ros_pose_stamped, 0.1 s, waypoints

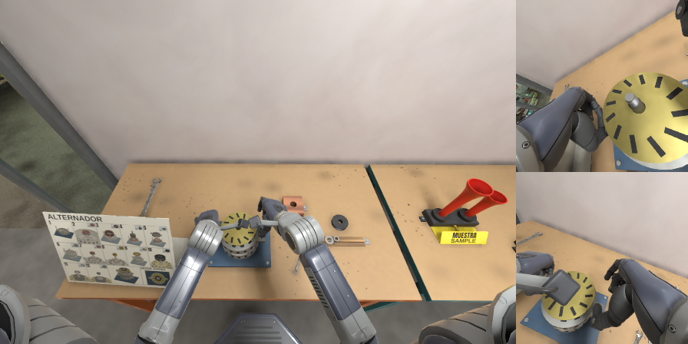R 419 -1 197, 5 40 -91, 100 1 6, 33, tips 16 14 110, 15 80 110, 7 43 74, -10 40 66, -21 39 59. L 419 147 118, 0 0 -100, -95 -31 0, 0, tips 19 -40 105, 20 -50 106, 6 -45 64, -10 -42 57, -22 -41 52. Base. Head 0 50. Camera 109 0 810, 64 0 -77, 0 -100 0
right_pose: {position: {x: 0.4188, y: -0.0011, z: 0.1972}, orientation: {x: -0.684, y: -0.699, z: -0.165, w: 0.126}}
right_gripper: {position: 0.0332}
right_thumb: {thumb_x: 0.0156, thumb_y: 0.0136, thumb_z: 0.1095}
right_index: {index_x: 0.0152, index_y: 0.0801, index_z: 0.1102}
right_middle: {middle_x: 0.0065, middle_y: 0.0433, middle_z: 0.0740}
right_ring: {ring_x: -0.0096, ring_y: 0.0404, ring_z: 0.0659}
right_little: {little_x: -0.0215, little_y: 0.0390, little_z: 0.0594}
left_pose: {position: {x: 0.4194, y: 0.1467, z: 0.1175}, orientation: {x: 0.808, y: -0.588, z: 0.002, w: 0.001}}
left_gripper: {position: 0.0000}
left_thumb: {thumb_x: 0.0187, thumb_y: -0.0404, thumb_z: 0.1048}
left_index: {index_x: 0.0197, index_y: -0.0497, index_z: 0.1057}
left_middle: {middle_x: 0.0062, middle_y: -0.0449, middle_z: 0.0635}
left_ring: {ring_x: -0.0100, ring_y: -0.0425, ring_z: 0.0569}
left_little: {little_x: -0.0221, little_y: -0.0414, little_z: 0.0515}
base: {forward: 0.0000, left: 0.0000, turn_left: 0.000}
head: {pan: 0.001, tilt: 0.872}

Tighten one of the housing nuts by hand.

right_pose: {position: {x: 0.4190, y: -0.0009, z: 0.1972}, orientation: {x: -0.684, y: -0.698, z: -0.168, w: 0.129}}
right_gripper: {position: 0.0340}
right_thumb: {thumb_x: 0.0163, thumb_y: 0.0131, thumb_z: 0.1093}
right_index: {index_x: 0.0149, index_y: 0.0800, index_z: 0.1102}
right_middle: {middle_x: 0.0066, middle_y: 0.0433, middle_z: 0.0741}
right_ring: {ring_x: -0.0096, ring_y: 0.0404, ring_z: 0.0661}
right_little: {little_x: -0.0212, little_y: 0.0390, little_z: 0.0598}
left_pose: {position: {x: 0.4178, y: 0.1526, z: 0.1170}, orientation: {x: 0.813, y: -0.582, z: 0.000, w: 0.000}}
left_gripper: {position: 0.0098}
left_thumb: {thumb_x: 0.0172, thumb_y: -0.0274, thumb_z: 0.1061}
left_index: {index_x: 0.0182, index_y: -0.0670, index_z: 0.1075}
left_middle: {middle_x: 0.0062, middle_y: -0.0439, middle_z: 0.0722}
left_ring: {ring_x: -0.0101, ring_y: -0.0409, ring_z: 0.0635}
left_little: {little_x: -0.0211, little_y: -0.0396, little_z: 0.0582}
base: {forward: 0.0002, left: -0.0002, turn_left: 0.000}
